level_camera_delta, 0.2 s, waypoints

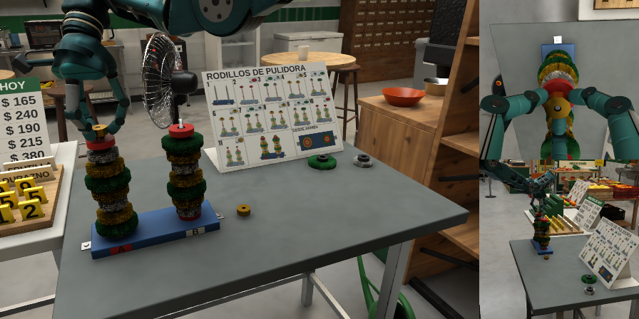R -260 204 580, 0 100 0, 19 0 98, 29, tips 0 -24 153, 19 11 152, -19 11 153. Base. Camera 452, -1 42 91, 100 2 0

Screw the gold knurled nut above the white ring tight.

R500500500500527500481t500520491i478487486m522487486 B500500500
